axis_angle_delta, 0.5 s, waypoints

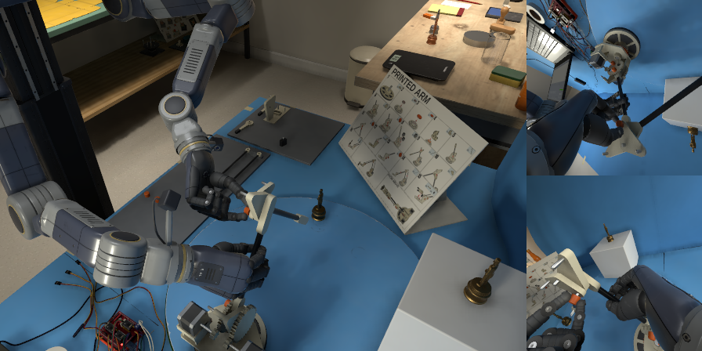R 660 -170 237, 6 85 -53, 100 -8 -3, 1, tips 16 37 124, 22 53 125, 5 54 125, -12 58 121, -27 51 109. L 618 -138 296, 99 -13 3, 7 68 73, 3, tips 15 -33 125, 16 -58 126, 6 -44 66, -10 -42 59, -21 -41 54. Base. Camera 901 -576 816, -37 67 -65, 88 48 -1

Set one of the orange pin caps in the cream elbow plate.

right position: -0.1 0.1 0.0; rotation: 0.78 0.57 -0.27 0.2; gripper: 0.0; thumb: 0.2 1.5 -0.5; index: -0.1 -0.9 -0.4; middle: 0.0 -0.6 -0.3; ring: -0.1 -0.1 -0.1; little: 0.1 -0.1 -0.1
left position: 0.1 0.0 0.0; rotation: -0.87 -0.34 -0.37 0.2; gripper: 0.0; thumb: 0.0 -0.1 0.0; index: 0.0 0.1 0.0; middle: 0.0 0.0 0.0; ring: 0.0 0.0 -0.1; little: 0.0 0.0 0.1
